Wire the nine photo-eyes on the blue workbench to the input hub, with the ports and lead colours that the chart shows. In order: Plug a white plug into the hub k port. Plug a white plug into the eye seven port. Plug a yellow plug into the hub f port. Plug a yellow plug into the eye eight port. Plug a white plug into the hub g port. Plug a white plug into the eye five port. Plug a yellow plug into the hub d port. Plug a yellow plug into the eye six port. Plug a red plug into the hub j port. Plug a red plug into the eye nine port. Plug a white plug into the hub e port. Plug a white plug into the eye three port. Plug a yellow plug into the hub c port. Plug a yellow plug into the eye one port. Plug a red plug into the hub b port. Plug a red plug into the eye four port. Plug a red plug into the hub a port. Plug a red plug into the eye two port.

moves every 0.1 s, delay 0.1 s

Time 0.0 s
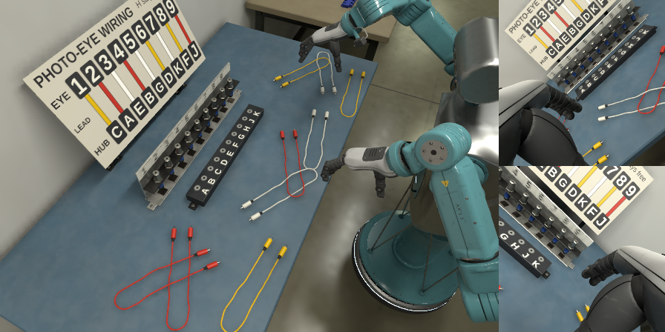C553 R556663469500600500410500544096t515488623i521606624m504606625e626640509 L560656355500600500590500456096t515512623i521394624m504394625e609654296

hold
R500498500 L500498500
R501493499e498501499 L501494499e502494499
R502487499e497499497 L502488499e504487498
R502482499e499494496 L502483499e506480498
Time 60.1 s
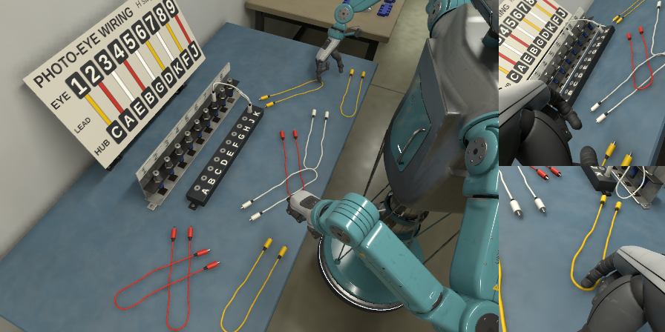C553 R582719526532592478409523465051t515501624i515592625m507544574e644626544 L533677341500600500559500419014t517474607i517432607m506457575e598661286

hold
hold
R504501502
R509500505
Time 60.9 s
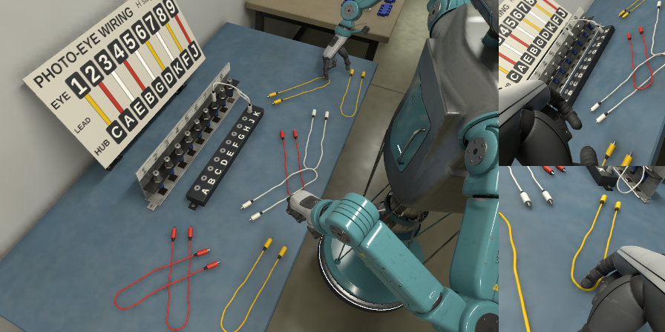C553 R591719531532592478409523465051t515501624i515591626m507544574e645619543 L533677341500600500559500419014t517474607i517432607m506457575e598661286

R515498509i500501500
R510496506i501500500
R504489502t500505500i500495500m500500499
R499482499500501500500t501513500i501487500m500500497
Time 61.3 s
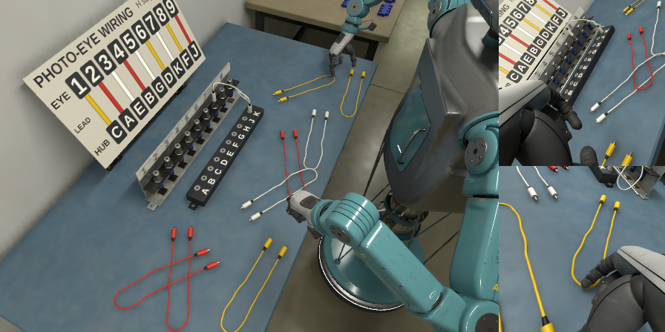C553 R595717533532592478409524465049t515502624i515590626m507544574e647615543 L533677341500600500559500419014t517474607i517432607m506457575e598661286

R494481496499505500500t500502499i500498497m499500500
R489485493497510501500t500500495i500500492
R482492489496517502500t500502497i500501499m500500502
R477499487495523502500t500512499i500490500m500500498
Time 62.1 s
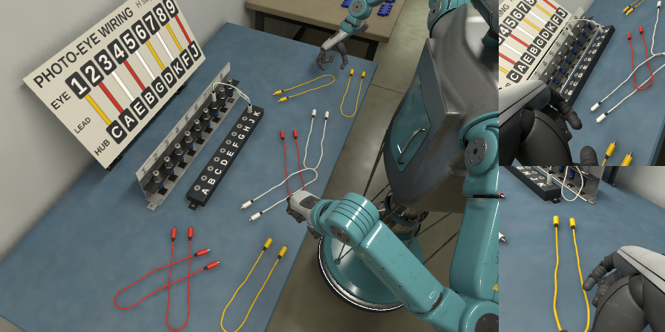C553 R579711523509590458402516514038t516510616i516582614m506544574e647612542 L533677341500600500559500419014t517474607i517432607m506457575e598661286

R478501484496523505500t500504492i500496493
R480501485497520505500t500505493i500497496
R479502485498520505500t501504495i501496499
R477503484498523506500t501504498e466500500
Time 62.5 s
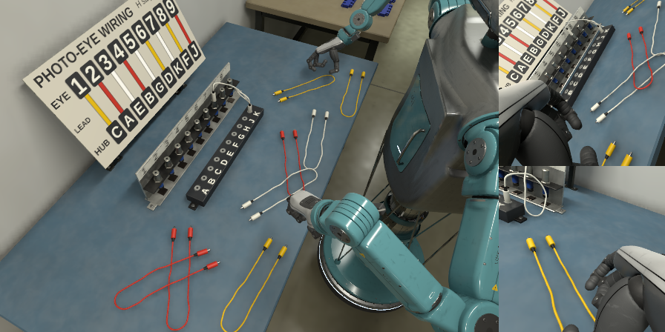C553 R568712516487588454411510544030t516516608i516577608m506544574e637610542 L533677341500600500559500419014t517474607i517432607m506457575e598661286

R476503483499524506500t501504499i501495500e464506499
R476503482499524506500t500505500e463511498
R481503485499522505500t500505500i500495500e459510494
R487502490500515504500e458500490
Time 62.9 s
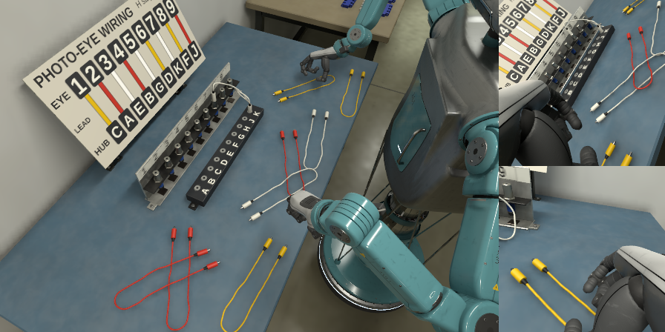C553 R558713510465585461431505572022t516521607i517571608m506544574e620613541 L533677341500600500559500419014t517474607i517432607m506457575e598661286

R492502493500509502500e454493483
R494502495500507501500e436483467
R493501495501507502500e420482447
R493499494500504502500t501501500e438488451
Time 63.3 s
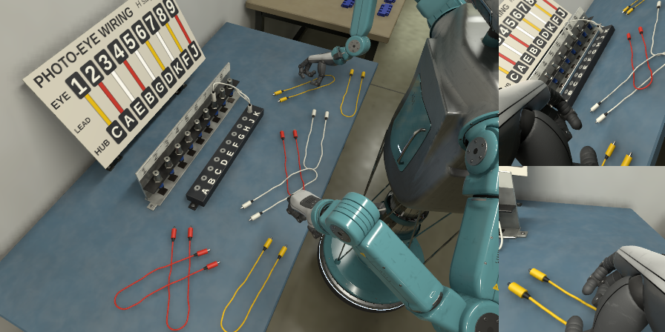C553 R554714507458584466440503580019t516523607i517569608m506544574e593608527 L533677342500600500559500419014t517474607i517432607m506457575e598661286

R496499497500502501500t500500499i500496499m500500499e469496471
Rt501506497i502491496m500500497e488500487
Rt500501500i500500499m500500501
R499500500500500500500i499504501m500500501
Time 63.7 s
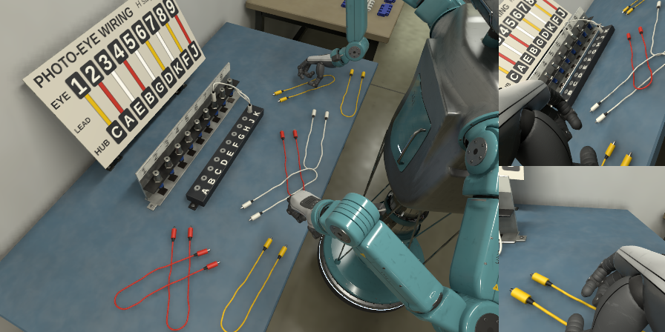C553 R554714506456583466442502581013t517526605i518564606m506544572e585607519 L534677342500600500559500419014t517474607i517432607m506457575e598661286

Rt500499501i499505502
hold
R501497501
R501492502e507492504
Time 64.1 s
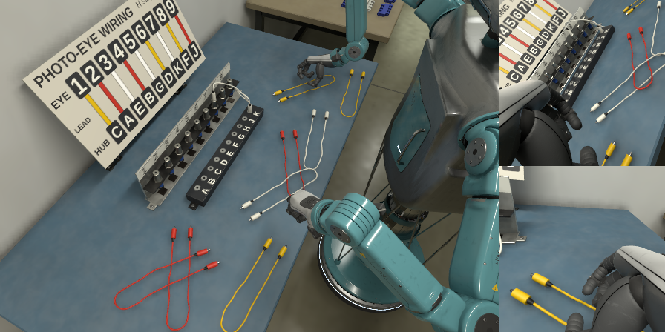C553 R553713507456583466442502581016t517525606i517569607m506544574e585606519 L533677341500600500559500419014t517474607i517432607m506457575e598661286

R503484505e517485510
R504475509e530476516
R505470511t500501500i500499500e540472518
R505468511t500504499i500497499m500500498e542471514
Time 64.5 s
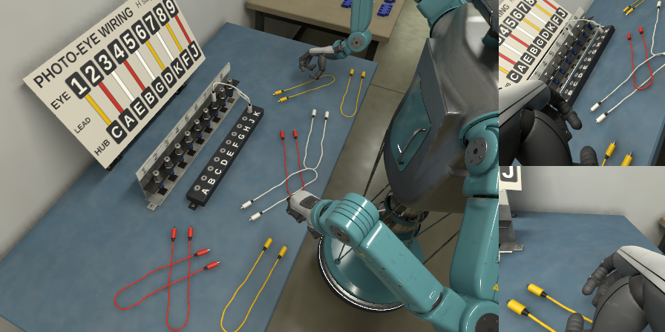C553 R555703510456583466442502581016t517525606i517569607m506544574e597597525 L533677342500600500559500419014t517474607i517432607m506457575e598661286

R505471509t500501500i500499500m500500501e532473505
R504479506m500500501
R502488504
Rt500499500
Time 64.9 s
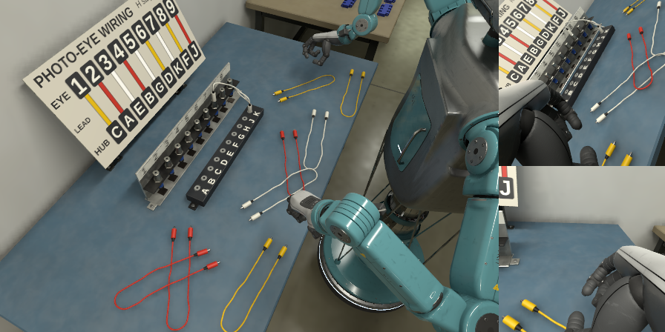C553 R557694513456583466442502581014t517527606i517568607m506543574e606587526 L533677341500600500559500419014t517474607i517432607m506457575e599661286

R500499501
hold
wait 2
R499500498498500500500
R500499494496499501500
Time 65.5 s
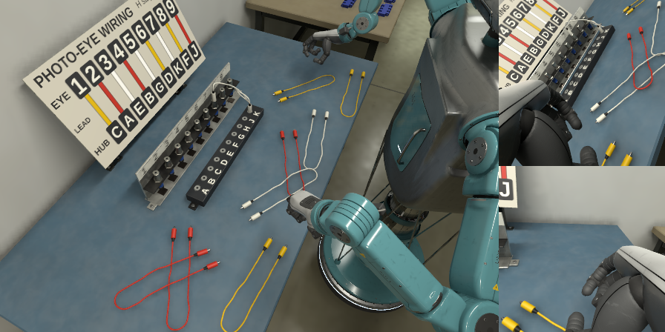C553 R557693513456583466442503581014t517526606i517568607m506544574e607587526 L533677341500600500559500419014t517474607i517432607m506457575e598661286

R500498489493497501500e509501505
R501498484489496501500e511501506
R502497480486495500500e515502508
R505496476484493500500e519503510
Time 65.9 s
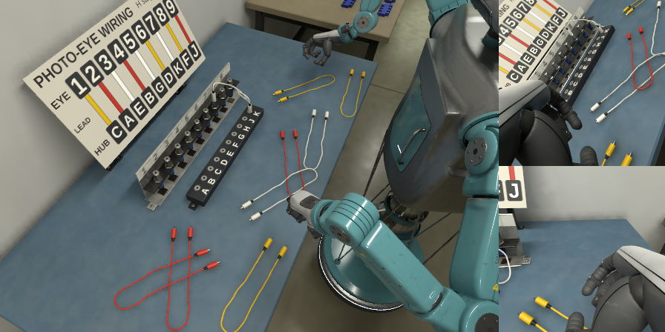C553 R557692507457577453438512578014t517526606i517568607m506544574e612588529 L533677341500600500559500419014t517474607i517432607m506457575e598661286

R508495473482491499500e523505512
R511495470482490497500e525508512
R514495469482489496500e527511513
R518497469483488495500e528515514
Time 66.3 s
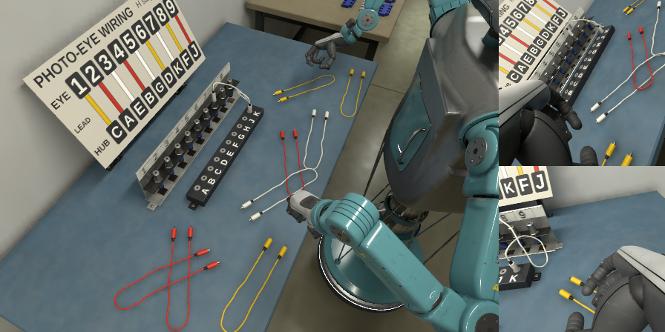C553 R561690494467563430429532563014t517526606i517568607m506544574e622591534 L533677341500600500559500419014t517474607i517432607m506457575e598661286

R521499471486487493500e529518514
R524503473489486491500e530522514
R525507477493486490500e526525512
R523511483498487490500e524528511
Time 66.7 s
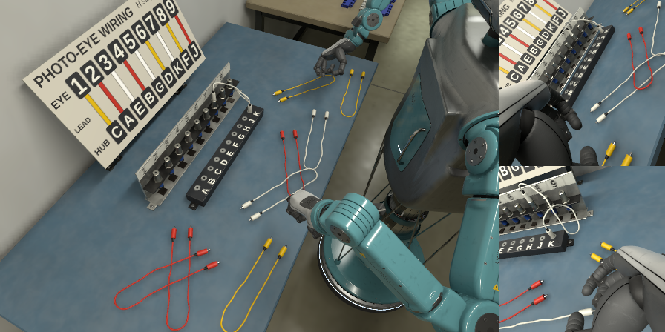C553 R572690481489550414424551540014t517526606i517568607m506544574e633599539 L533677341500600500559500419014t517474607i517432607m506457575e598661286

R520515490503489491500e523531510
R514519497508491492500e519534509
R507521503512494493500e514535507
R499522509515499496500e510535505
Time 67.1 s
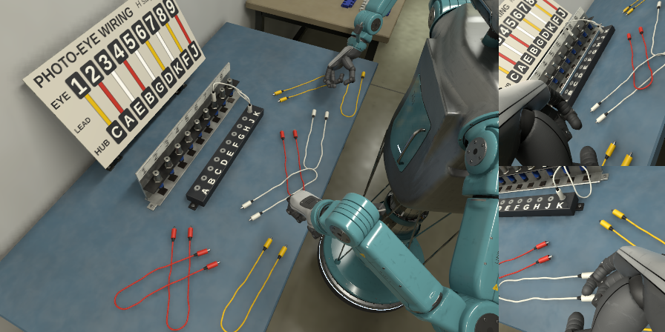C553 R580697478508556418426559533014t517526606i517568607m506544574e642614543 L533677341500600500559500419014t517474607i517432607m506457575e598661286

R490520514517503499500e506535503
R482515518518506502500
R474510520519509506500
R469503521518512509500
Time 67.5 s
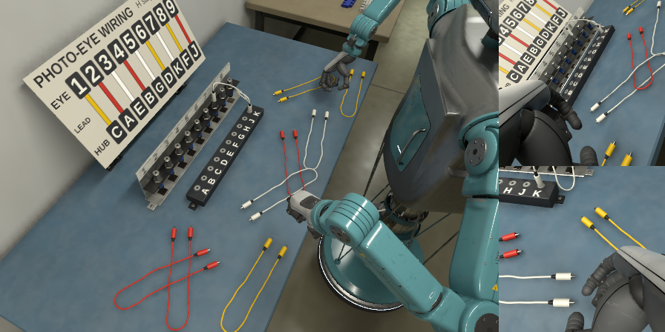C553 R574705485504575434429548551014t517526606i517568607m506544574e643628544 L533677341500600500559500419014t517474607i517432607m506457575e598661286

R466497521516514511500
R466491520514515513500e491525497
R467486518512515514500e489521497
R470483515510514514500e489519497
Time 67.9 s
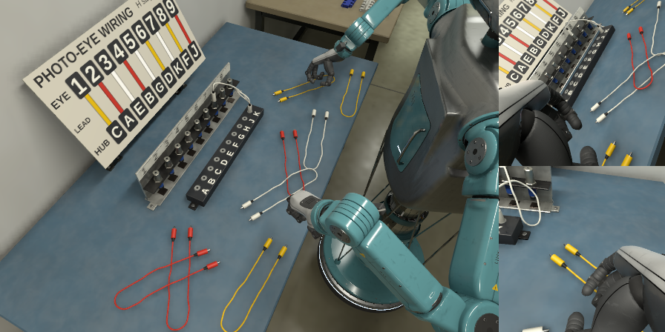C553 R559703494478586454436523573014t517526606i517568607m506544574e639639543 L533677341500600500559500419014t517474607i517432607m506457575e598661286

R475483512507512513500e490517496
R480483509505510511500e492513497
R485486507504508509500e493510497
R490490505503506507500e495507498
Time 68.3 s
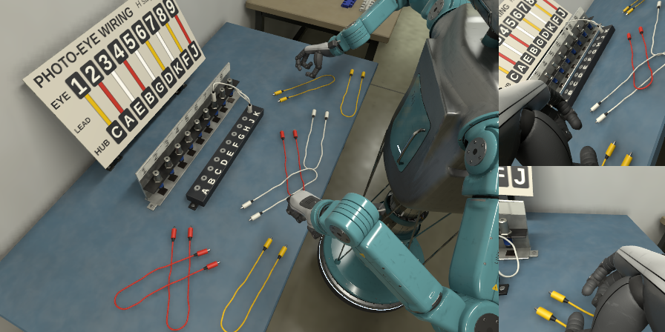C553 R547696500456584468447505585014t517526606i517568607m506544574e636644542 L533677341500600500559500419014t517474607i517432607m506457575e598661286

R494494503502504505500
hold
hold
hold
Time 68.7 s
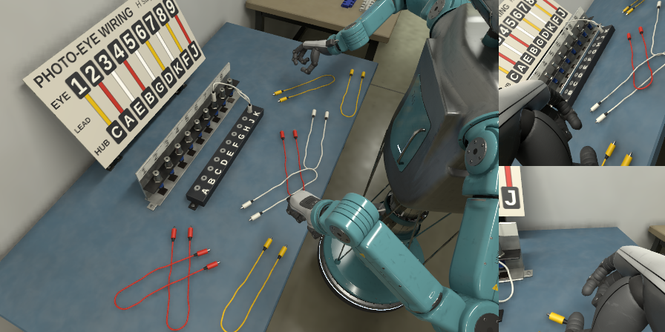C553 R545694501450582472451500587014t517526606i517568607m506544574e635646541 L533677341500600500559500419014t517474607i517432607m506457575e598661286

R500506500
R500513500
R500522500
R501529500
